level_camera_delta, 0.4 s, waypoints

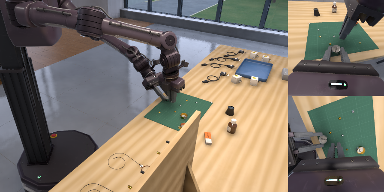R 136 563 904, 14 98 14, 70 0 -71, 8. L 112 583 961, 58 50 -64, -74 0 -67, 29. Camera 602, 1 52 85, 100 -1 0

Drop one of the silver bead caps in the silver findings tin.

R499501499500500500501 L500500499500500500497
